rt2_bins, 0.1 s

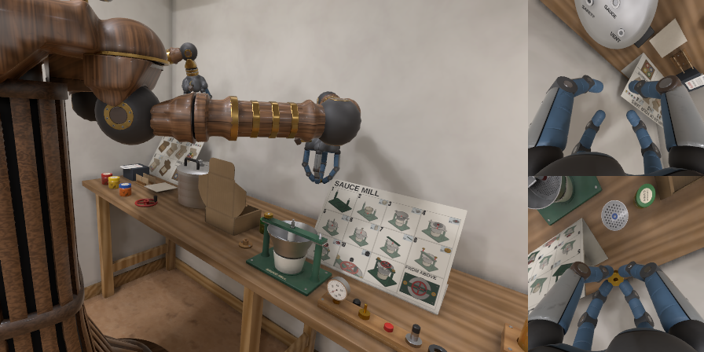R 777 -163 1031, 1 0 -100, 86 50 0, 22, tips 0 -20 179, 20 0 178, 0 22 179, -22 0 178. L 607 546 1228, 29 17 -94, -93 -17 -32, 69, tips 0 45 179, 45 0 179, 0 -44 179, -44 0 178. Base. Camera -72 -902 1304, 60 76 -25, 80 -60 8

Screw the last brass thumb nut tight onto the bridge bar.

0 114 134 129 128 128 151 246 128 128 128 128 128 128 128 128 128 128 128 128 128 128 128 128 128 128 165 128 128 128 128 128 128 128 128 128 128 128 128 128 128 128
